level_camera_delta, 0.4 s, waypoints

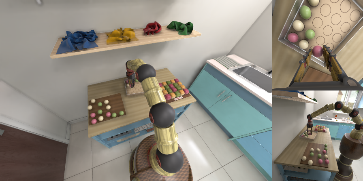R -57 793 739, 0 100 -1, 75 -1 -66, 42. Base. Camera 1742, 0 77 63, 100 0 0

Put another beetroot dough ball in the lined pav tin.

R565510568501497500499
